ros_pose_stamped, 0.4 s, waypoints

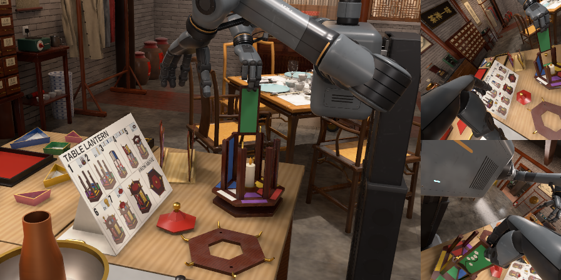R 317 -27 375, -3 8 -100, -43 90 9, 0, tips 17 38 123, 24 53 124, 6 52 124, -13 42 57. L 388 447 473, -1 1 -100, -76 65 1, 96, tips 17 13 122, 29 -105 124, 6 -107 124, -18 -107 121. Base. Camera 113 1440 712, 21 -92 -33, -97 -23 3
right_pose: {position: {x: 0.3174, y: -0.0271, z: 0.3748}, orientation: {x: 0.220, y: -0.975, z: -0.043, w: 0.006}}
right_gripper: {position: 0.0000}
right_thumb: {thumb_x: 0.0171, thumb_y: 0.0376, thumb_z: 0.1226}
right_index: {index_x: 0.0240, index_y: 0.0531, index_z: 0.1240}
right_middle: {middle_x: 0.0056, middle_y: 0.0516, middle_z: 0.1243}
right_ring: {ring_x: -0.0135, ring_y: 0.0421, ring_z: 0.0567}
left_pose: {position: {x: 0.3882, y: 0.4468, z: 0.4733}, orientation: {x: 0.417, y: -0.909, z: -0.005, w: 0.001}}
left_gripper: {position: 0.0960}
left_thumb: {thumb_x: 0.0169, thumb_y: 0.0129, thumb_z: 0.1219}
left_index: {index_x: 0.0289, index_y: -0.1049, index_z: 0.1239}
left_middle: {middle_x: 0.0056, middle_y: -0.1068, middle_z: 0.1245}
left_ring: {ring_x: -0.0180, ring_y: -0.1070, ring_z: 0.1210}
base: {forward: 0.0000, left: 0.0000, turn_left: 0.000}

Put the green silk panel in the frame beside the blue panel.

right_pose: {position: {x: 0.3171, y: -0.0268, z: 0.2818}, orientation: {x: 0.220, y: -0.975, z: -0.043, w: 0.006}}
right_gripper: {position: 0.0001}
right_thumb: {thumb_x: 0.0219, thumb_y: 0.0721, thumb_z: 0.1038}
right_index: {index_x: 0.0230, index_y: 0.0344, index_z: 0.1147}
right_middle: {middle_x: 0.0056, middle_y: 0.0333, middle_z: 0.1131}
right_ring: {ring_x: -0.0132, ring_y: 0.0413, ring_z: 0.0571}
left_pose: {position: {x: 0.3883, y: 0.4469, z: 0.4732}, orientation: {x: 0.417, y: -0.909, z: -0.005, w: 0.001}}
left_thumb: {thumb_x: 0.0168, thumb_y: 0.0126, thumb_z: 0.1220}
left_index: {index_x: 0.0291, index_y: -0.1059, index_z: 0.1235}
left_middle: {middle_x: 0.0056, middle_y: -0.1061, middle_z: 0.1251}
